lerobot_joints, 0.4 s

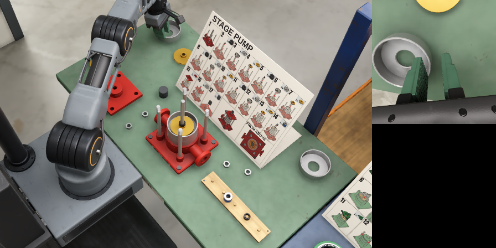R joints -34 66 49 -11 68 -76, 589 318 68, 7 -16 -98, -91 -41 0, 22. Torso joints 498. Base. Camera -99 -590 1254, 36 39 -85, 76 -65 2
{"j1.pos": -34.0, "j2.pos": 65.6, "j3.pos": 48.6, "j4.pos": -10.7, "j5.pos": 67.8, "j6.pos": -75.9, "grip.pos": 23, "t1.pos": 497.6, "forward.pos": 0.0, "left.pos": 0.0, "turn_left.pos": 0.0}

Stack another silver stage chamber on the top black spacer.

{"j1.pos": -33.5, "j2.pos": 69.0, "j3.pos": 43.3, "j4.pos": -7.7, "j5.pos": 67.8, "j6.pos": -83.3, "grip.pos": 23, "t1.pos": 497.7, "forward.pos": 0.0, "left.pos": 0.0, "turn_left.pos": 0.0}
